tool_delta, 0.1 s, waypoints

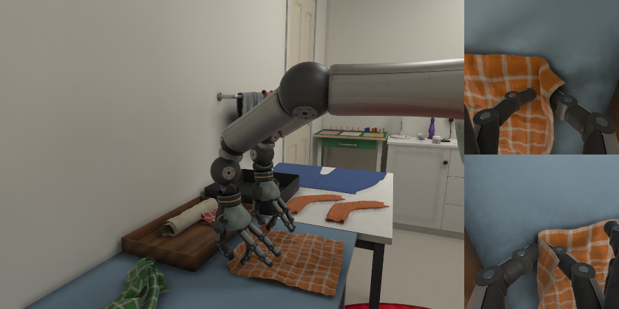R 113 423 985, 8 99 -12, 88 -12 -47, 0, tips 0 -10 145, 23 77 145, 0 3 148, -23 89 140. L 13 425 776, 13 99 -6, -89 14 44, 12, tips 0 16 145, 23 -98 133, 0 -14 146, -23 -102 129. Camera 448, 0 19 98, 100 0 0

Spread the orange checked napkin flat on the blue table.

R500500499500500500500t500511494i500501500m500481490r500501499 L504501500500500499499t500500500i500496496m500500500r500501501
